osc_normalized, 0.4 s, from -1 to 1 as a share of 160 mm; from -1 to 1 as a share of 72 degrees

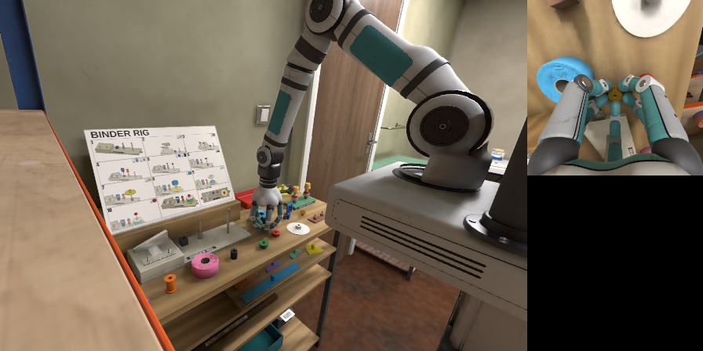R 499 19 25, 0 0 -100, -37 93 0, 26, tips 0 -21 146, 20 -7 146, 12 16 147, -13 17 147, -19 -6 147. Base. Camera -32 563 458, 68 -66 -31, -68 -73 7

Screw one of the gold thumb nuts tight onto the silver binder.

[-0.003, 0.003, -0.020, 0.000, 0.000, 0.000, 0.94, 0.000, -0.004, 0.002, 0.008, 0.002, 0.003, -0.002, -0.003, -0.004, 0.020, -0.027, 0.002, 0.004, -0.001, -0.001, 0.000, 0.000, 0.000]
